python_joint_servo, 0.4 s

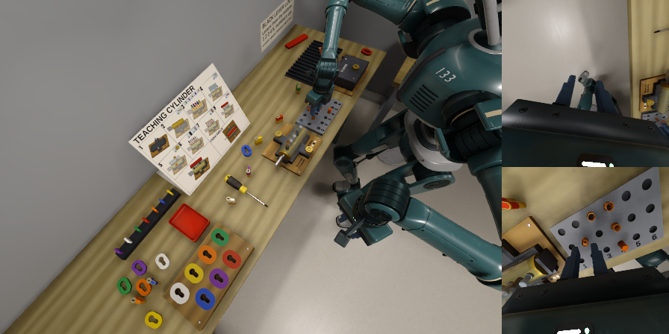R joints 105 30 -119 115 -87 65 127, 381 -101 68, 0 0 -100, -71 -70 0, 21. L joints 107 87 -91 114 -83 104 -122, 351 421 216, 0 0 -100, 50 -86 0, 36. Torso joints 385. Base. Camera 556 572 823, 9 -46 -88, -100 -7 -7
right.servo_j([1.831, 0.517, -2.081, 2.009, -1.516, 1.139, 2.214])
right.gripper.move(0.021)
left.servo_j([1.860, 1.518, -1.589, 1.985, -1.447, 1.815, -2.132])
left.gripper.move(0.036)
torso.move(0.385)
base.move(0.000, 0.000, 0.000)

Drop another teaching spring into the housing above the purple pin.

right.servo_j([1.812, 0.502, -2.109, 1.995, -1.542, 1.108, 2.222])
left.servo_j([1.859, 1.519, -1.590, 1.985, -1.448, 1.813, -2.132])
